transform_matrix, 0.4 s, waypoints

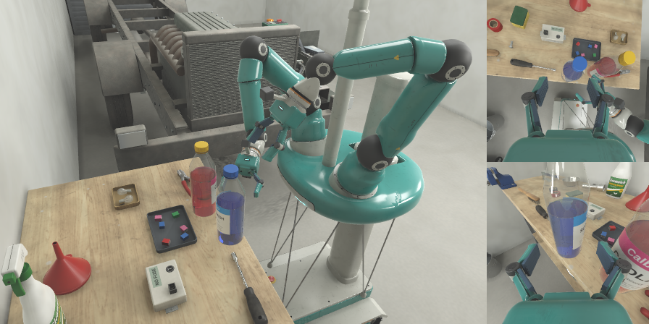R 471 102 111, 59 75 -30, 79 -62 0, 96. L 457 199 323, 60 -4 -80, 6 -99 10, 70. Camera 787 841 759, -34 -76 -56, -92 39 3
right matrix: 0.180 0.787 0.590 0.471 0.236 -0.617 0.751 0.102 0.955 0.005 -0.297 0.111; gripper: 0.096
left matrix: 0.799 0.058 0.598 0.457 0.105 -0.994 -0.043 0.199 0.592 0.097 -0.800 0.323; gripper: 0.070

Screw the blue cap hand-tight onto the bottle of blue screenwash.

done
